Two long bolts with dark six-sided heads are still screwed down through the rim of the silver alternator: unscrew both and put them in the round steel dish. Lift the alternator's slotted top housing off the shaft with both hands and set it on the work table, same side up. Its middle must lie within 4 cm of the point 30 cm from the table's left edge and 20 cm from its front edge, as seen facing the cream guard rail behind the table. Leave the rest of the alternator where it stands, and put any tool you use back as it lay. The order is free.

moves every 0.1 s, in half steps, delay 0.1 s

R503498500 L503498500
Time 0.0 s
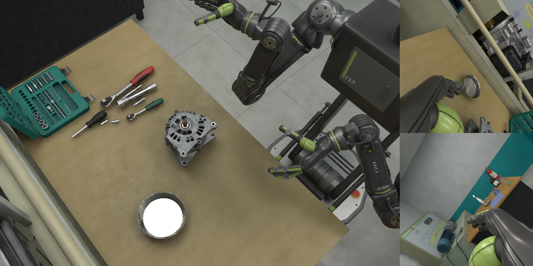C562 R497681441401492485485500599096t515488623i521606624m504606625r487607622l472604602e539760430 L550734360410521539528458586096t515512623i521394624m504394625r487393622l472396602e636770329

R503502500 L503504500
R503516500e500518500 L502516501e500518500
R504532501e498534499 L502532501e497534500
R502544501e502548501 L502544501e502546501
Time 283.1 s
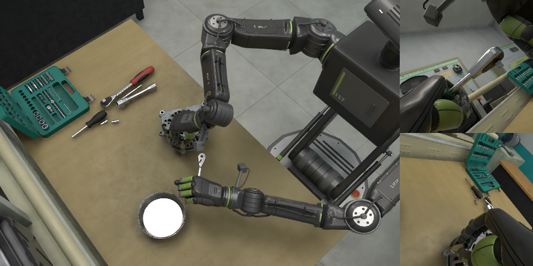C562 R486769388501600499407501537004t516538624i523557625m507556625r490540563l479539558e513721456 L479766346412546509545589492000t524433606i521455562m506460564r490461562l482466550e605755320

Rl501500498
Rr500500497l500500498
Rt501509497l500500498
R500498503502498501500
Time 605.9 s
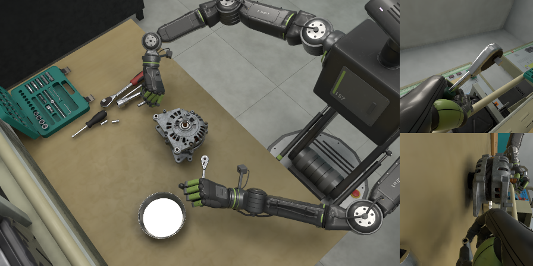C562 R450797439446572456563500422001t519535607i519556608m507545563r490543556l478542551e527740498 L482764342406534498534594492000t526433606i521456562m505460564r490464559l482467550e606754318

R503518500
R504504501
hold
hold
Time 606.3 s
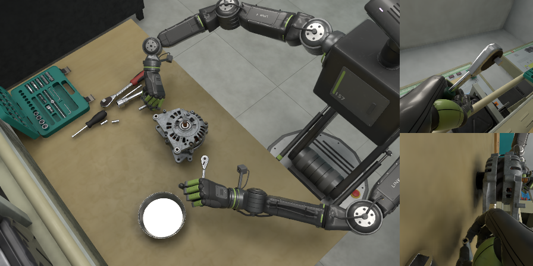C562 R451801439446572456563500422001t519535607i519556608m507545563r490543556l478542551e527742498 L482764342406534498534594492000t526433606i521456562m505460564r490464559l482467550e606755318

R502498501500498500500
R502502501502492501500
R503506500500486500500
R504508498500490500500
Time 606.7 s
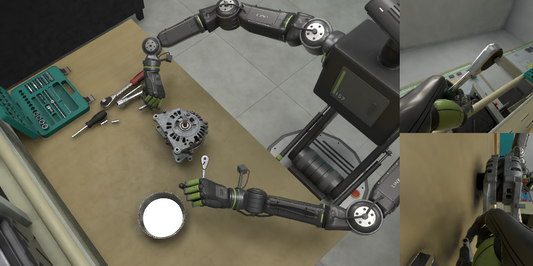C562 R451801439447572455566500425001t519535607i519556608m507545563r490543556l478542551e526744495 L482764342406534498534594492000t526433606i521456562m505460564r490464559l482467550e606755318

R503508497e497518487
R503506500
R504506501
R503502500
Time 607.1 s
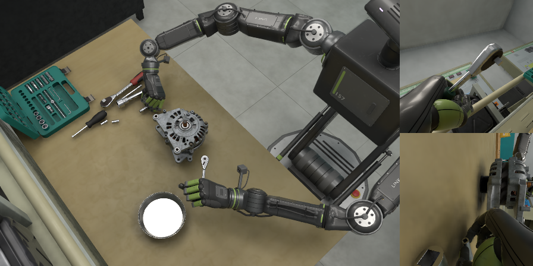C562 R451804439449572453568500427001t519535607i519556608m507545563r490543556l478542551e525746494 L482764342406534498534594492000t526433606i521456562m505460564r490464559l482467550e606755318

R503502500
R503496500
hold
hold
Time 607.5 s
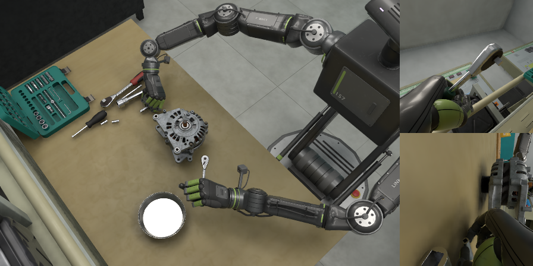C562 R451804439449572453568500427001t519535607i519556608m507545563r490543556l478542551e525746494 L482764341406534498534594492000t526433606i521456562m505460564r490464559l482467550e606755318

Rt499508496
hold
hold
R503498500
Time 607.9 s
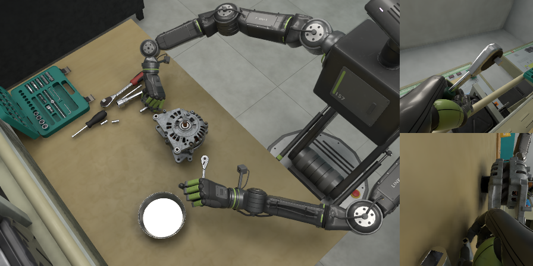C562 R451804439449572453568500427001t518535606i519556608m507545563r490543556l478542551e525746494 L482764342406534498534594492000t526433606i521456562m505460564r490464559l482467550e606755318

R503500500
hold
hold
Rt500504499i501496498
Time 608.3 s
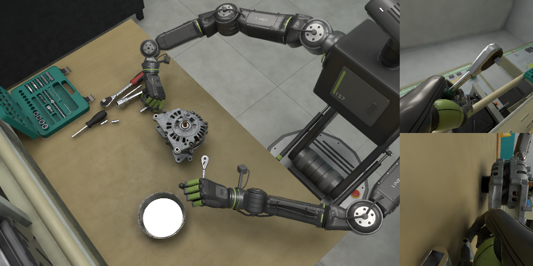C562 R451804439449572453568500426001t518535606i519556608m507545563r490543556l478542551e525746494 L482764342406534498534594492000t526433606i521456562m505460564r490464559l482467550e606755318

Rt501500500i500499500
Rt500498500i500502500e499512494
Rt500496502i499504500
Rt500497501
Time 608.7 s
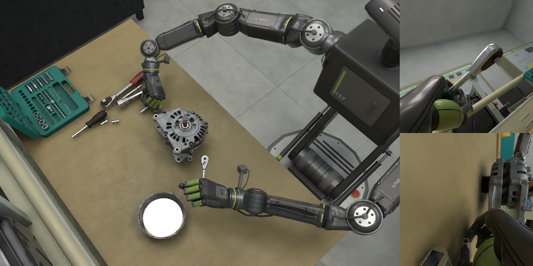C562 R451804439449572453568500426003t518533606i518557608m507545563r490543556l478542551e526747493 L482764341406534498534594492000t526433606i521456562m505460564r490464559l482467550e606754318

Rt500498500
R503498500t501498500
hold
Rt501498500
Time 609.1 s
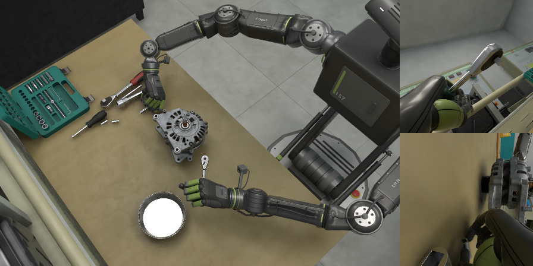C562 R451804439449572453568500426007t518530606i518560608m507545563r490543556l478542551e526747493 L482764342406534498534594492000t526433606i521456562m505460564r490464559l482467550e606754318

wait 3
R503490500
R503482500
R503476500t500502500i500502500m500499503r500499502l500499501
R504476495t499503500m500500506r500496504l501498505
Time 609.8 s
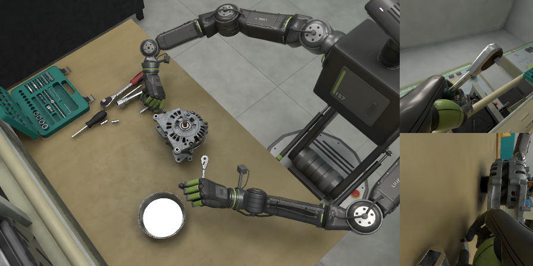C562 R451802439449572453568500426008t518530606i518560608m507545563r490543556l478542551e526746494 L482764342406534498534594492000t526433606i521456562m505460564r490464559l482467550e606754318

R508484484t499502500i500501500m500499507r500499505l500499504
R512490473m500500506r500499503l501498504
R514498467m500500505r500501504l500499504
R514500467m500500502l501499504
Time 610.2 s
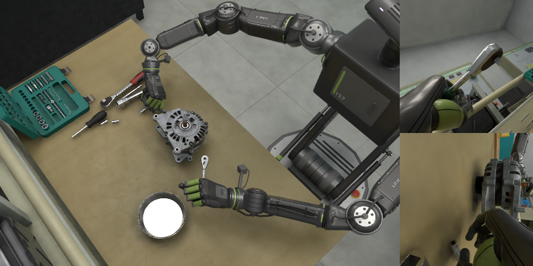C562 R452800435449572453568500427006t518532606i518562608m507544571r490541561l478539556e526746495 L482764342406534498534594492000t526433606i521456562m505460564r490464559l482467550e606754318

R511500478m500500502r500501503
Rr500500502
R503498500l500500501
Rr500499501
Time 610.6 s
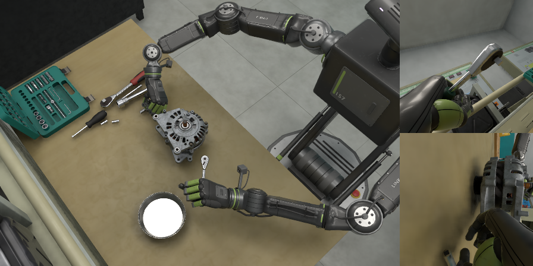C562 R453801431449572453568500427005t518532606i518562608m507543574r490541565l479539559e526746495 L482764341406534498534594492000t526433606i521456562m505460564r490464559l482467550e606754318

Rr500499501
R503498500
R503500500
R503500500
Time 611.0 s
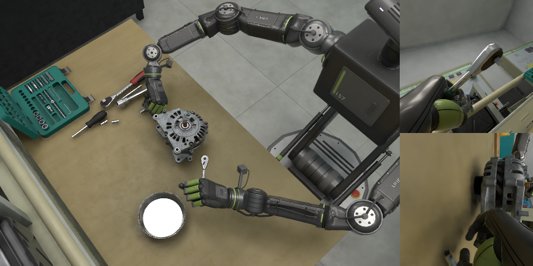C562 R453801431449572453568500427005t518532606i518562608m507543574r490540566l479539560e526746495 L482764342406534498534594492000t526433606i521456562m505460564r490464559l482467550e606754318

R503500500
R503502500
R503502500
R503500500
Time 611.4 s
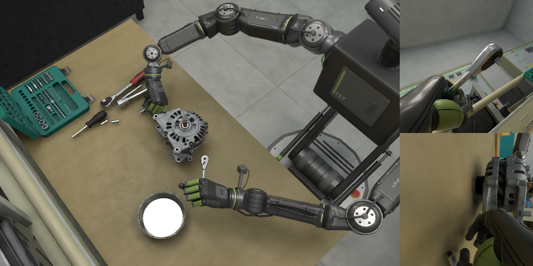C562 R453802431449572453568500427005t518532606i518562608m507543574r490540566l479539560e526747495 L482764342406534498534594492000t526433606i521456562m505460564r490464559l482467550e606754318

R503500500
R503500500
R503500500
R503500500
